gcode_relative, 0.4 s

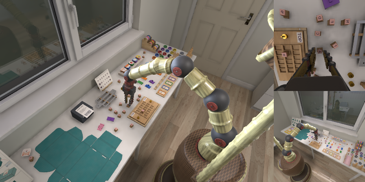R 680 133 59, -1 0 -100, 93 35 -1, 28. Base. Camera 21 688 1085, 50 -48 -72, -64 -77 7

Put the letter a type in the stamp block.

G91 G1 X0.6 Y0.8 Z-11.7 A-0.1 B0.0 C0.5 S27.5
